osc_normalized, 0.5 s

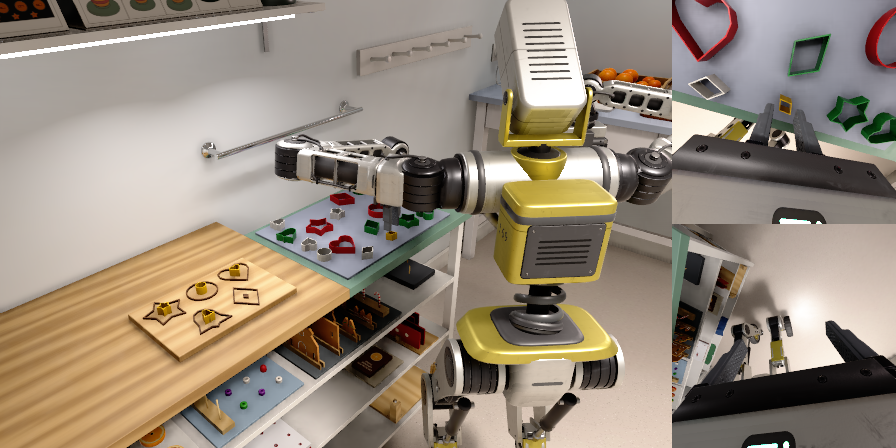R 336 -224 201, 0 0 -100, 0 -100 0, 110. L 351 237 57, 0 0 -100, 77 -63 0, 29. Base. Camera -902 410 722, 88 -2 -47, -3 -100 -3

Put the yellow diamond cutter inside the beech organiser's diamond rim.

[0.000, 0.000, 0.000, 0.000, 0.000, 0.000, -1.00, 0.011, -0.012, -0.028, 0.000, 0.000, 0.027, 0.48, 0.000, 0.000, 0.000]
